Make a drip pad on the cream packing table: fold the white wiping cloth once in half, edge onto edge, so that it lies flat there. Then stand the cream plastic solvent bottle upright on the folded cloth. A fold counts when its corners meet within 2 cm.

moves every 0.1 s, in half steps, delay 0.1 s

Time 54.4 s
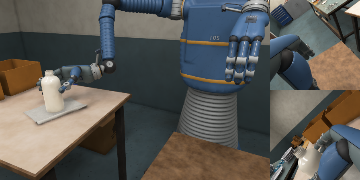C522 R400582470454526415412500547121t527501698i537648700m507648699r478648694e466485576 L597555435500600500550500587154t526517696i537333698m507332700r478331694e706424458

R520490534
R532486555
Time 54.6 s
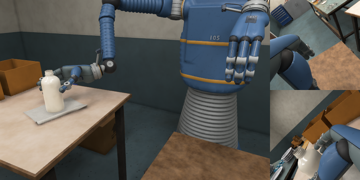C522 R401582471454526415412500547121t527501698i537648700m507648699r478648694e466485577 L597555435500600500550500587154t526517696i537333698m507332700r478331694e706424458

R543480575
R552472591
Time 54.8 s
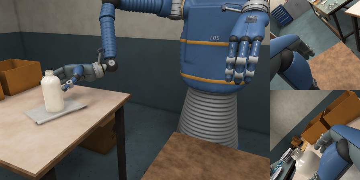C522 R403581476454526415412500548121t527501698i537648700m507648699r478648694e466484580 L597555435500600500550500587154t526517696i537333698m507332700r478331694e706424458

R555464600
R557454601
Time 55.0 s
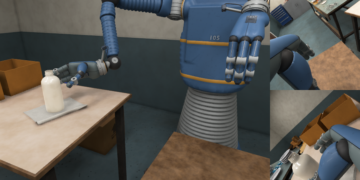C522 R407579483454527415412500548121t527501698i537648700m507648699r478648694e464481585 L597555435500600500550500587154t526517696i537333698m507332700r478331694e706424458

R553450593
R546450583
